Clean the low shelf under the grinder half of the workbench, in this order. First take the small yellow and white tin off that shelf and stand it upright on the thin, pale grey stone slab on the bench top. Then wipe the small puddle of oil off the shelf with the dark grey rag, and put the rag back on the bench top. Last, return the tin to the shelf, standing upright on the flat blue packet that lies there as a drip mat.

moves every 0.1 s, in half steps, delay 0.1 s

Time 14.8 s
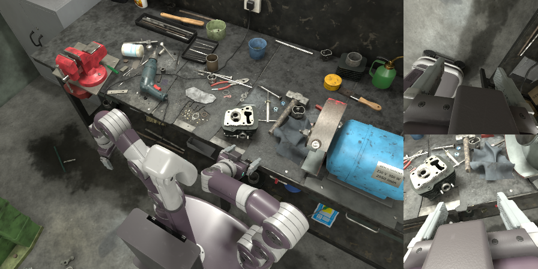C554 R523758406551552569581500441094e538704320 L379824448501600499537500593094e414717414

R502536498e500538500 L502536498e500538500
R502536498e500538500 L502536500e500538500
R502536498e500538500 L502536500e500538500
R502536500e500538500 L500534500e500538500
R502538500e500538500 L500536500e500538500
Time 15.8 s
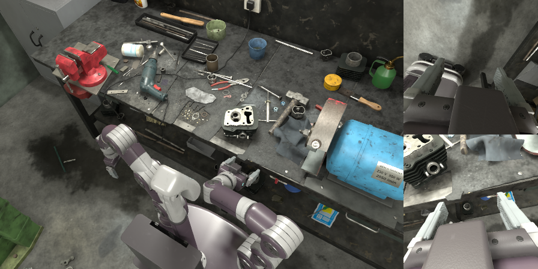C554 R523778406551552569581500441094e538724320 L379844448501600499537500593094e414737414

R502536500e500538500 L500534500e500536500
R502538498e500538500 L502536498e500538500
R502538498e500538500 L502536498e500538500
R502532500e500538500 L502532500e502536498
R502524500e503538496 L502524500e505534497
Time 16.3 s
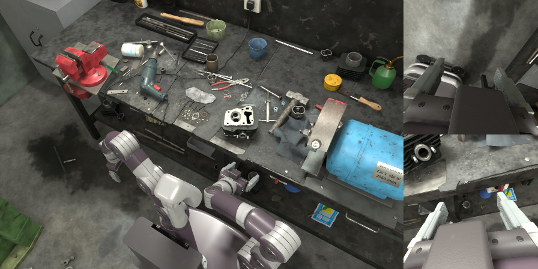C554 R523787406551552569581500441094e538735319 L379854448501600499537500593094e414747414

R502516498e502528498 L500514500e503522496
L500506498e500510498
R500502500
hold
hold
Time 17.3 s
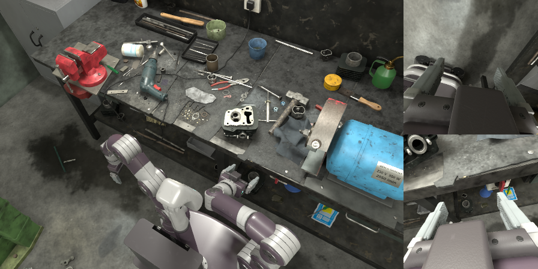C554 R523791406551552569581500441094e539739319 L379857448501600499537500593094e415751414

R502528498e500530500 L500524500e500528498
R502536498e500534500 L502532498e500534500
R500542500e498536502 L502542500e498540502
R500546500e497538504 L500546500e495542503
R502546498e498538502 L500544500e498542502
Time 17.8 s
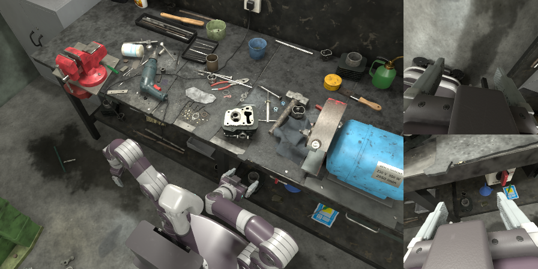C554 R523801406551552569581500441094e538748320 L378867448501600499537500593094e414761414

R502540498e500538500 L502538498e500538500
R502538498e500538500 L502536498e500538500
R500536500e500538500 L500536500e500538500
R500538500e500538502 L500538500e500538500
R502538500e500538500 L502536498e500538500
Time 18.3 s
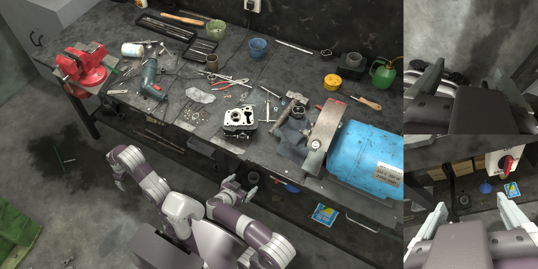C554 R523812406551552569581500441094e538758320 L378878448501600499537500593094e414771414

R502538498e500538500 L502536498e500538500
R502536498e500538500 L500534500e500538500
R500536500e500538500 L500536500e500538500
R502538500e500538500 L500536500e500538500
R502538500e500538500 L502536500e500538500
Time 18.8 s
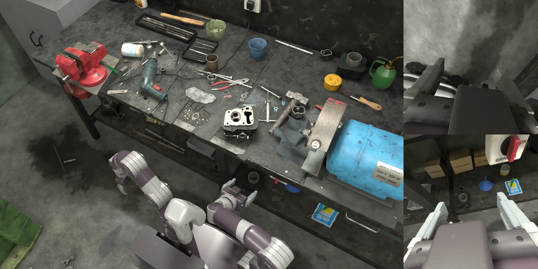C554 R523822406551552569581500441094e538769320 L379888448501600499537500593094e414781414

R502538498e500538500 L502536500e500538500
R500538498e500538500 L500538498e500538500
R500538500e500538500 L500536500e500538500
R500536500e500538500 L500536500e500538500
R502536500e500538500 L502536500e500538500
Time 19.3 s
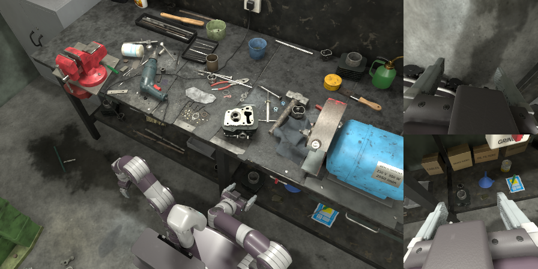C554 R523832406551552569581500441094e538779320 L379899448501600499537500593094e414792414

R502536498e500538500 L500536500e500538500
R502536498e500538500 L500534500e500538500
R500538500e500538502 L500536498e500538500
R500538500e500538502 L502536498e500538500
R502538500e500538500 L502536500e500538500
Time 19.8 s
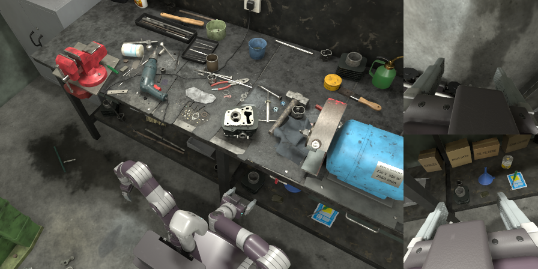C554 R523843406551552569581500441094e538789320 L379910448501600499537500593094e414802414

R502538498e500538500 L500536500e500538500
R500536498e500538500 L500536500e500538500
R500536500e500538500 L500536500e500538500
R502538500e500538500 L502536500e500538500
R502538500e500538500 L502536498e500538500
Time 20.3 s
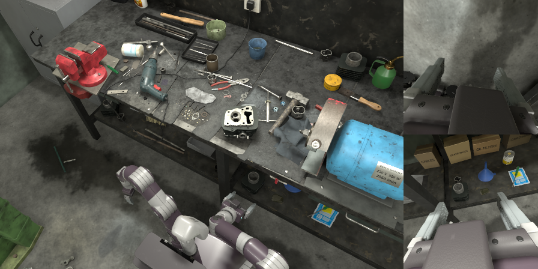C554 R523853406551552569581500441094e538799320 L379919448501600499537500593094e414812414

R500538498e500538500 L500536500e500538500
R500534498e500538500 L500534500e500538498
R502526500e502538498 L500526500e505534497
R502518500e503530496 L500516500e505524495
Re502516498 L500506500
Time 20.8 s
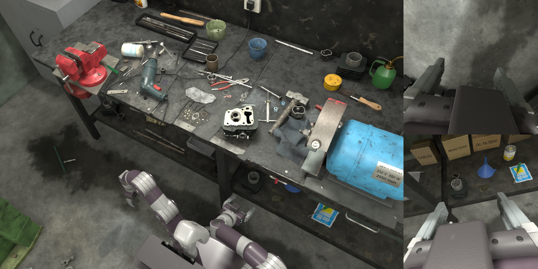C554 R523861406551552569581500441094e539809319 L379927448501600499537500593094e415821414

hold
hold
hold
hold
R504502501
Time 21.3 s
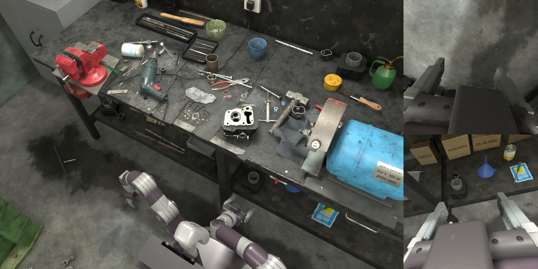C554 R523861406551552569581500441094e539810319 L379927448501600499537500593094e415822414

R514508511500504500500
R530516524500508500500
R551526540500510500500
R570536552500512500500
R579546554500514500500
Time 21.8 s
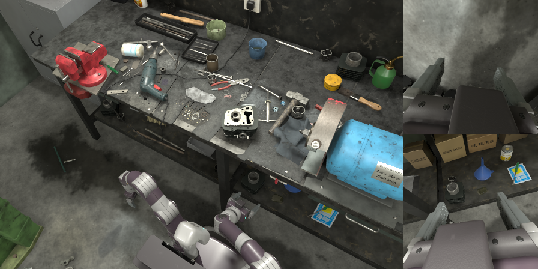C554 R533866414556552565576499435094e532808322 L379927448501600499537500593094e415822414

R584550551502516500500
R589552547502514500500
R589554544500512500500
R590558540500510500500
R591558538502510500500
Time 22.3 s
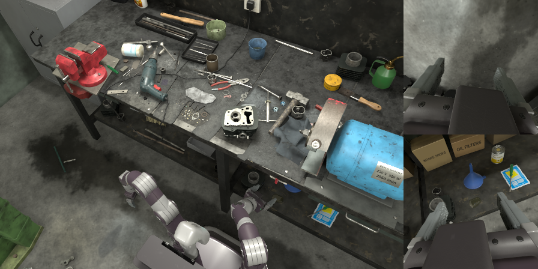C554 R557881427563552557568500426094e525809340 L379927448501600499537500593094e415822414

R591558534502510500500
R592556532500510500500e525520584
R594556530500510498500e533524584
R594556528502508498500e542530579
R594556528502508500500e547538572
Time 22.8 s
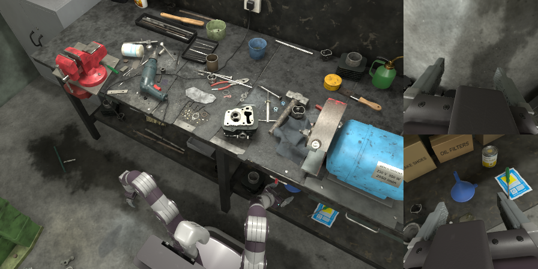C554 R582896436568552552561500421094e532815362 L379927448501600499537500593094e415821414

R597552527500510500500e552542567
R599550527500510498500e555546561
R598548529502510498500e558550558
R600546529502510500500e559552552
R600540529500512500500e558554546
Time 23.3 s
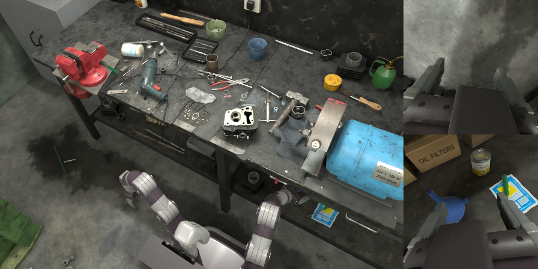C554 R608910444572552545553500415094e547827378 L379927448501600499537500593094e415821414

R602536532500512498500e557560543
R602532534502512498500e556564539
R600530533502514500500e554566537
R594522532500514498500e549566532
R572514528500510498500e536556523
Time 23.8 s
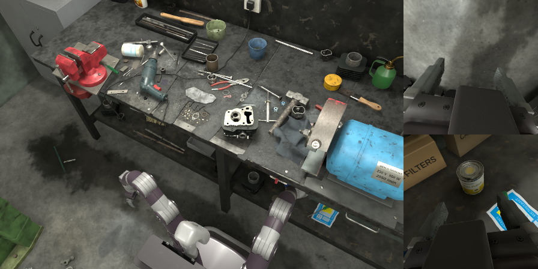C554 R635919453578552536542499409094e561844388 L379927448501600499537500593094e415821414

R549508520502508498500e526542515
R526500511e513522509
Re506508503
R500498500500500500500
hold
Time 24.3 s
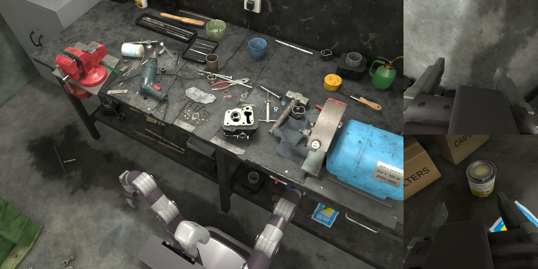C554 R641920455579552533538500408094e565849390 L379927448501600499537500593094e415822414

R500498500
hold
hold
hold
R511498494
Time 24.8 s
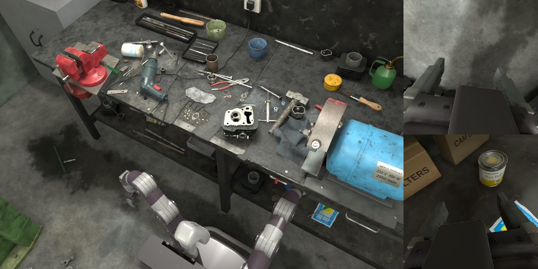C554 R642920455579552533538500408094e565849390 L379927448501600499537500593094e415822414

R525498488
R541498479
R552498473502500498500
R559498470
R556500472500500498500
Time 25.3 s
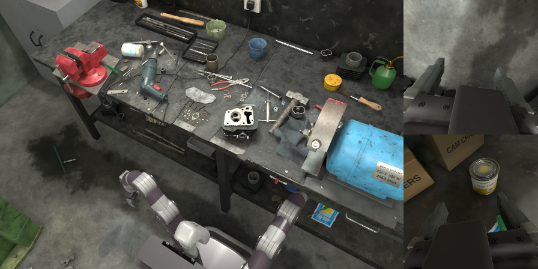C554 R654920449579551533538500408094e571851387 L379927448501600499537500593094e415822414

R545498478
R532498484500500498500
R516496491
hold
hold
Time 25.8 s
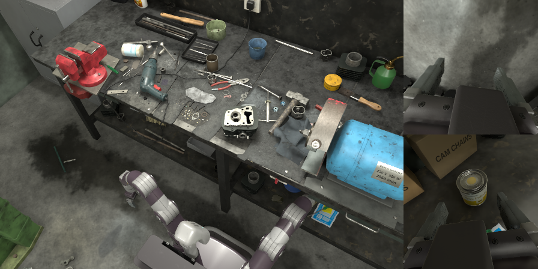C554 R660920447580550533539500408094e574853385 L379927448501600499537500593094e415822414

hold
hold
hold
hold
R498498500
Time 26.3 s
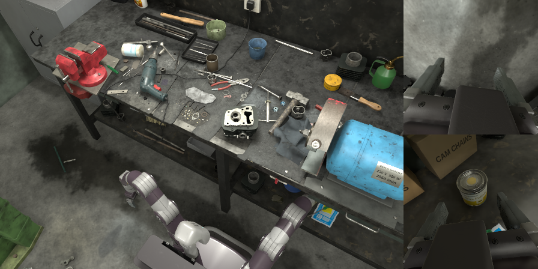C554 R660920447580550533538500408094e574853385 L379927448501600499537500593094e415822414

hold
hold
hold
R515504505
R533510510502500498500
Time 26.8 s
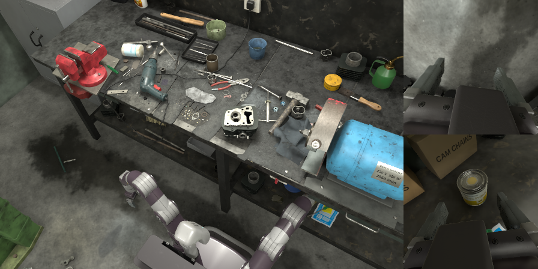C554 R661920447580550533538499408094e575854385 L379927448501600499537500593094e415822414

R554518516503502496500
R565524521503504496500
R565532521
R557532519501502496500
R542530514
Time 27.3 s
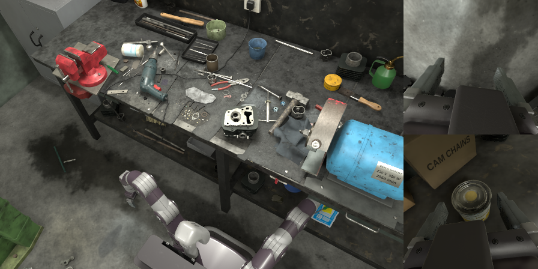C554 R677928452582548531536499407094e582876388 L379927448501600499537500593094e415822414

R527524509
R513512507
hold
hold
hold
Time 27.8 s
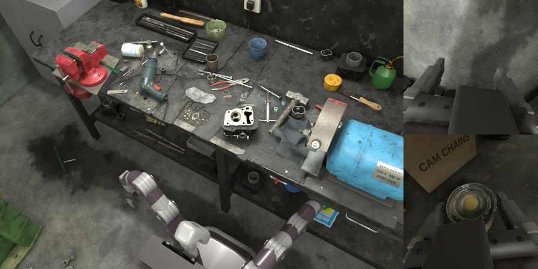C554 R679931453582547531536499407094e583888388 L379927448501600499537500593094e415822414

R500498498502500500460
R500498498502500500460
R500498500500500500460
R500498500500500500490
R500498500500500498490
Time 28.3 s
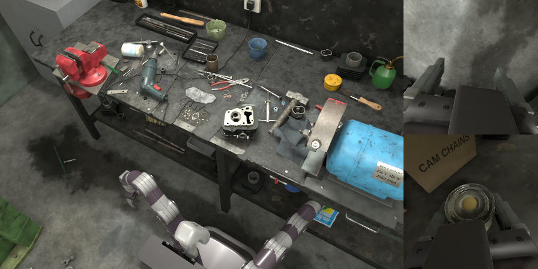C554 R679931453582547532536500407077e583888388 L379927448501600499537500593094e415822414

R500498500500500498490
hold
hold
hold
hold
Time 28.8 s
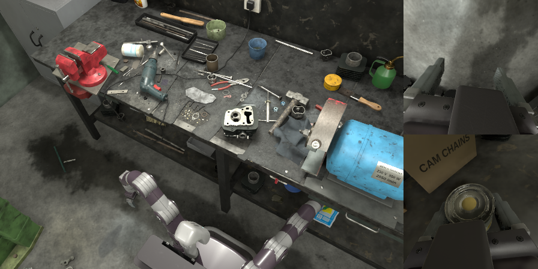C554 R679931453582547532536500407077e583888388 L379927448501600499537500593094e415822414

R493482497
R481464494
R454442493500502500500
R429440490
R408446491500504500500
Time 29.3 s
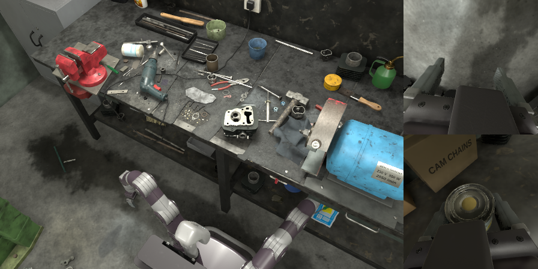C554 R670922453583547531536500407077e579867389 L379927448500600499537500593094e415822414

R396462488500506502500
R390476491
R390484491
R390488491
R390488489
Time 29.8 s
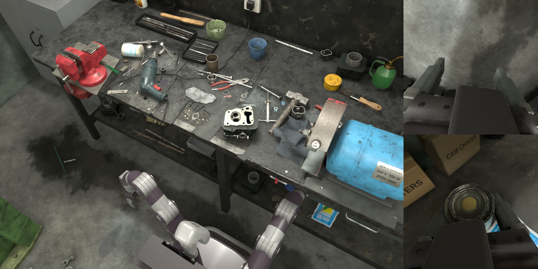C554 R641916450583547530534500406077e563845389 L379927448500600499537500593094e415822414

R390488489500500500500
R390488489500498500500
R390488487498496500500
R391484485498494500500
R391480485500492500500
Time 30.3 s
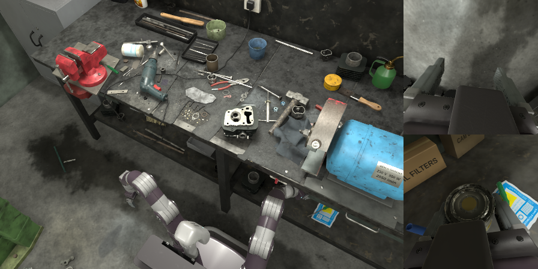C554 R612913448582547533537500407077e547834387 L379927448500600499537500593094e415822414

R393476486500490500500
R393474484500488500500
R393472484500486500500
R395470482500486500500
R395468482500486500500
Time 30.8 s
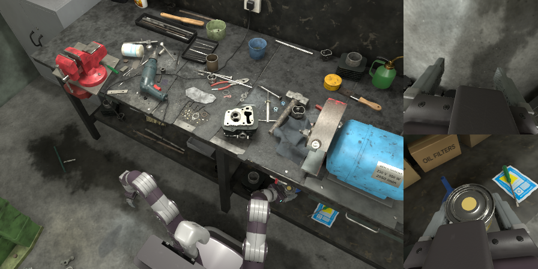C554 R582907443577547542548500412077e532824379 L379927448501600499537500593094e415822414

R395464482500484500500
R395462482500484500500
R395460482500484500500
R395460484500482500500
R397460483500482500500
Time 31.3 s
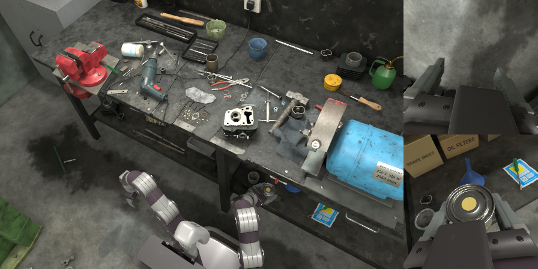C554 R554897439570547554561500421077e520816365 L379927448501600499537500593094e415822414

R397458483500482500500
R395458484500482500500
R395458484500482500500
R395456484500482500500
R397454484500482500500
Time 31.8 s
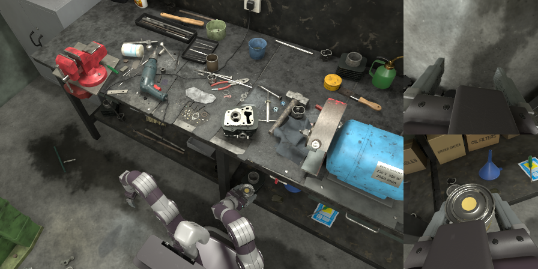C554 R526886434560547565573500432077e514812353 L379927448501600499537500593094e415822414

R397456484498482500500
R397456484500482500500
R399456485500482500500
R407458486500484500500
R427468488500486500500
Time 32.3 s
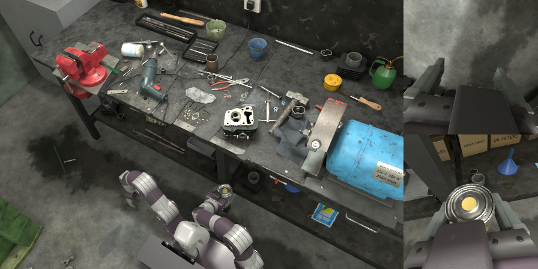C554 R499875430549547573583500444077e511811347 L379927448501600499537500593094e415821414

R449478492500490500500
R474488495
R492494499
hold
hold
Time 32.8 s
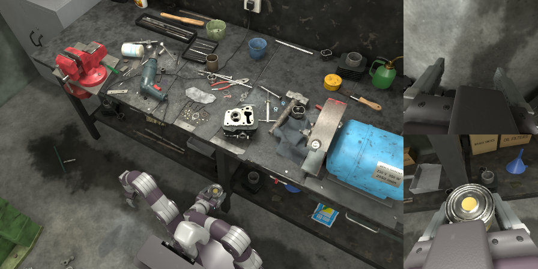C554 R492872429546547575585500448077e510811346 L379927448501600499537500593094e415821414

hold
hold
hold
R500492498e500494500 L500492500e500494500
R500484498e500486500 L500484500e500486500
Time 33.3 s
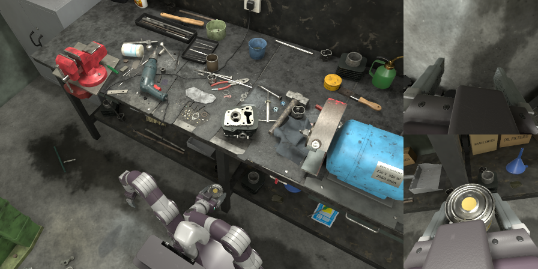C554 R492872429546547575585500448077e510810346 L379927448501600499537500593094e415821413

R500478500e500478500 L500478500e500480500
R500472500e500474500 L502472498e500474502
R500466500e500466500 L502466500e498466502
R500458498e500460500 L500460500e498462502
R500454498e500458498 L500454500e500458500
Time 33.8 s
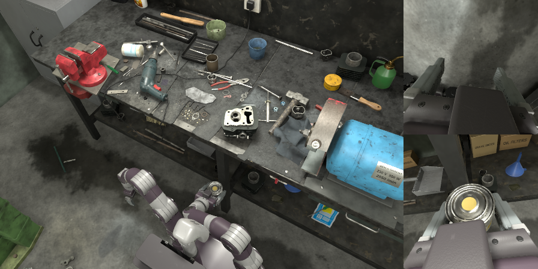C554 R492864429546547575585500448077e510802346 L379919448501600499537500593094e415813413

R502448498e503458496 L500448498e503456496
R502448500e503458496 L500448500e503456496
R500454500e500458500 L500454500e500460500
R500456500e500458500 L502458498e500460500
R500456500e500458500 L502456498e500460500
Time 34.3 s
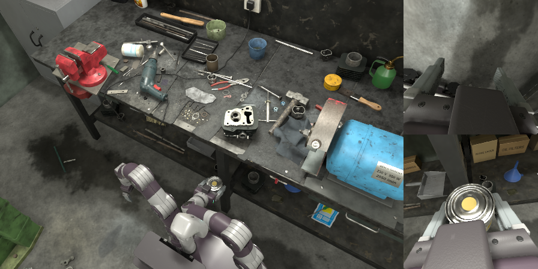C554 R492851429546547575585500448077e510791345 L379906448501600499537500593094e416801413

R500456498e500458500 L500456500e500460502
R500458498e500458500 L500456500e498460502
R502458498e500458500 L500458500e498460502
R502456500e500458500 L500458500e498460502
R500458500e500458500 L500458500e498460502
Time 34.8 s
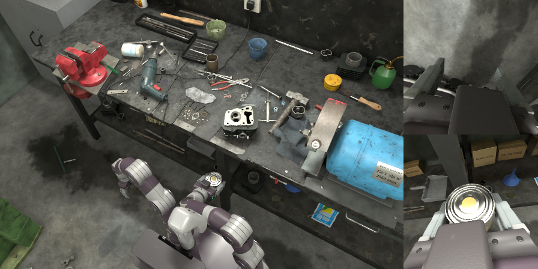C554 R492840429546547575585500448077e510780345 L378895448501600499537500593094e416790413

R500456498e500458500 L502456498e500458500
R500456498e500458500 L502458498e500458500
R500458498e500458500 L500458500e498460502
R500456500e500458500 L500456500e498460502
R502456500e500458500 L500456500e500458500
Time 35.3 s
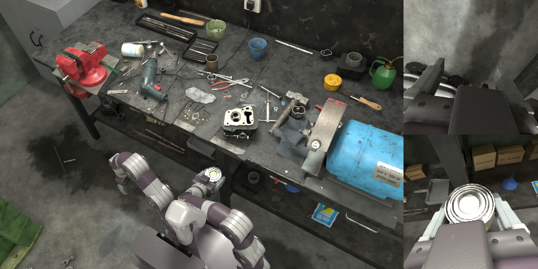C554 R492828429546547575585500448077e510769345 L378883448501600499537500593094e416779413

R502456498e500458500 L502458498e500460500
R500458498e500458500 L502458498e498460502
R500456500e500458500 L500454500e500458500
R500456500e500458500 L500454500e500458500
R502456498e500458500 L500458500e498460502
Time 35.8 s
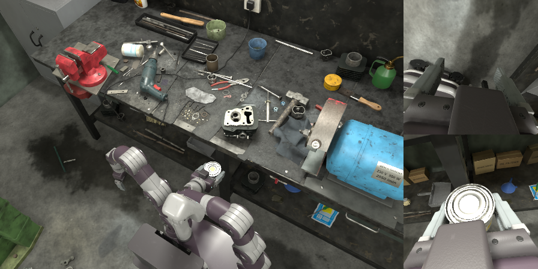C554 R492817429546547575585500448077e510757345 L379871448501600499537500593094e416768413

R502458498e500458500 L500460500e498460502
R500456498e500458500 L502456498e500458500
R500458498e500458500 L502456498e500458500
R500456498e500458500 L500456500e500458502
R502454500e500458500 L500456500e498460502
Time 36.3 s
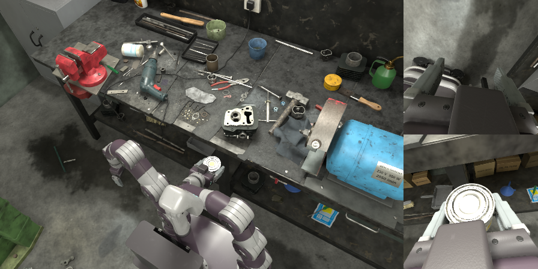C554 R492807428546547575585500448077e510746345 L378861448501600499537500593094e416756413

R502456500e500458500 L502458498e498460502
R502458498e500458502 L502458498e498460502
R500456498e500458500 L500456500e500458500
R500456498e500458500 L500456500e500460500
R500456500e500460500 L502456498e500460500
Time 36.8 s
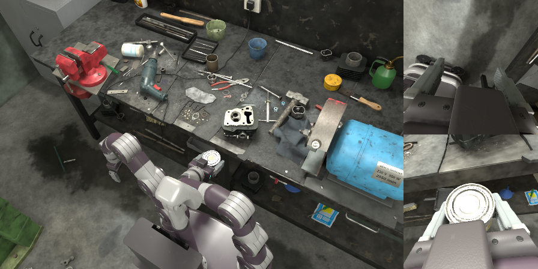C554 R492795429546547575585500448077e510735345 L378850448501600499537500593094e416745413

R500458500e500460500 L502458498e498460502
R502458498e500460500 L500458500e498460502
R502458498e500458500 L500460500e498462502
R502458498e500458500 L500458500e500460500
R500458498e500460500 L502456498e500460500
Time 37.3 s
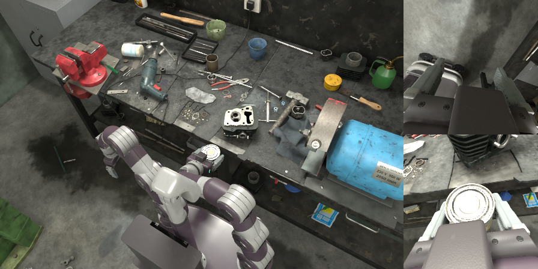C554 R492784429546547575585500448077e510724345 L378839448501600499537500593094e415734413

R500460498e500460500 L502460498e498460502
R500464500e497460504 L502466498e495464503
R502470500e495464505 L500472500e495468505
R502478498e498474502 L500478500e495476503
R502486498e500486500 L500486500e498486502
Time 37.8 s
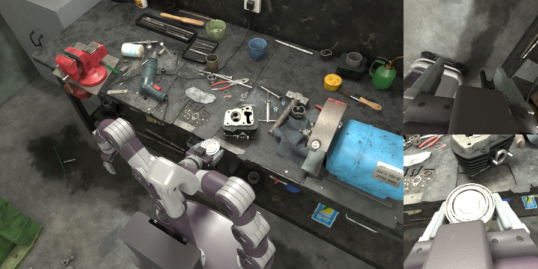C554 R492776429546547575585500448077e510714346 L379831448501600499537500593094e415725414

R500492498
L502494498
L502496498
hold
hold
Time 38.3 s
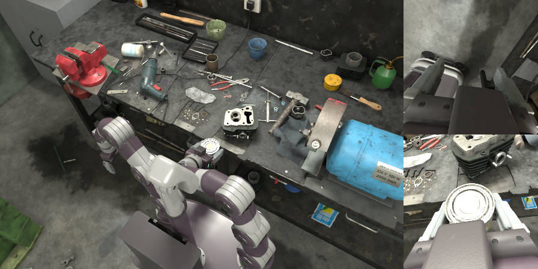C554 R492776429546547575585500448077e510714346 L379831448501600499537500593094e415724414

R492484509500498500500
R482470519500496500500
R472456539500492502500
R464448558502488502500
R467448575502484500500
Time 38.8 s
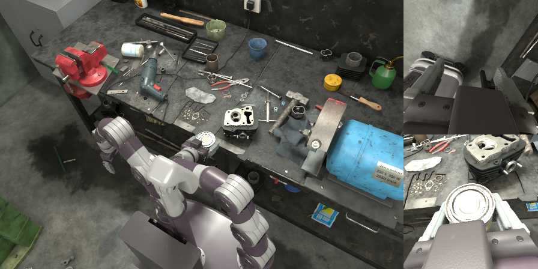C554 R486768437542548577588500452077e508714348 L379831448501600499537500593094e415724414

R471454588502480500500
R479464598502478500500
R486472603502478500500
R492480604502478500500
R494484605502480500500
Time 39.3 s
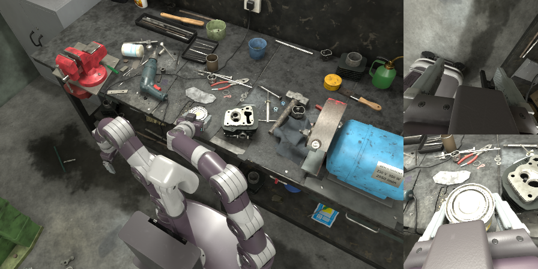C554 R481760463527548584595500469077e505719360 L379831448501600499537500593094e415724413

R496488605502482500500
R494492605502482500500
R494496605502484500500
R495504603502486500500
R495518601504486501500
